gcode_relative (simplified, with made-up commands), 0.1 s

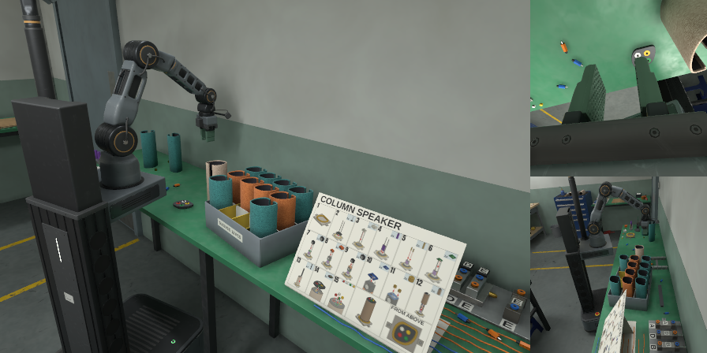R 474 -96 280, 0 0 -100, -42 -91 0, 34. Base. Camera -811 -1060 707, 83 43 -36, 47 -88 2

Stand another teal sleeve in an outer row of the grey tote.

G91 G1 X16.7 Y20.8 Z-0.3 A0.1 B-0.1 C2.0 S33.8
